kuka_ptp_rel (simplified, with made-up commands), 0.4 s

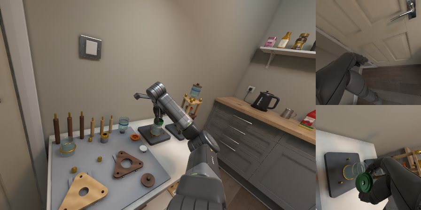R joints -14 79 56 97 38 -115 48, 318 -693 154, -28 -6 -96, 21 -98 0, 51, tips 15 11 125, 24 78 125, 6 78 125, -10 43 56, -22 42 51. L joints 124 16 -53 77 64 -115 50, 568 79 382, 0 0 -100, -100 0 0, 96, tips 15 12 123, 21 -106 124, 4 -106 125, -13 -107 122, -28 -104 102. Torso joints 129. Base. Head -68 17. Camera 163 -89 495, 27 -89 -38, -90 -37 23

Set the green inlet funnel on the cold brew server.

R: PTP_REL {A1 -2.02, A2 10.58, A3 -7.80, A4 -17.61, A5 6.12, A6 3.43, A7 12.27}
R: GRIP(36.7)
L: PTP_REL {A1 0.01, A2 0.03, A3 0.02, A4 0.05, A5 0.02, A6 -0.03, A7 0.02}
